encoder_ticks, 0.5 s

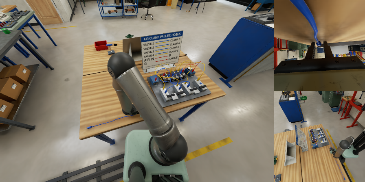R joints -42 47 2 139 -67 57 7, 314 31 15, 24 -81 -53, 96 29 0, 24. Torso joints 594. Base. Head 0 55. Camera 5 150 715, 58 0 -82, 0 -100 0
1571,2585,2072,3626,1286,2696,2128,24,594,0,0,2048,2049,2673

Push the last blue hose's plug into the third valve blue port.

1571,2584,2072,3627,1285,2692,2131,0,594,0,0,2048,2049,2672
